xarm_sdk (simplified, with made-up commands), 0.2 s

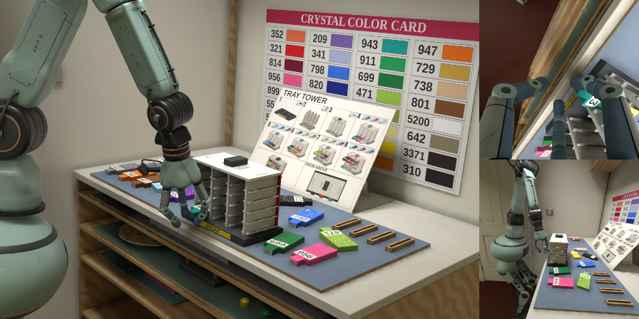R 276 -218 45, 20 0 -98, 98 1 20, 37, tips 0 -26 147, 23 13 147, -23 13 147. Base. Camera -471 -1240 527, 64 73 -26, 76 -65 5
arm.set_servo_cartesian([275.8, -217.9, 44.7, 168.7, 0.0, 90.8])
arm.set_gripper_position(219)
arm.move_thumb(0.0, -26.1, 146.8)
arm.move_index(22.9, 13.2, 146.6)
arm.move_middle(-23.0, 12.9, 147.0)
base.move(0.0, 0.0, 0.0)

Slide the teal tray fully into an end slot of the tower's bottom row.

arm.set_servo_cartesian([289.8, -218.5, 45.5, 168.8, 0.1, 90.7])
arm.set_gripper_position(216)
arm.move_index(23.2, 13.2, 146.7)
arm.move_middle(-23.4, 13.0, 147.0)
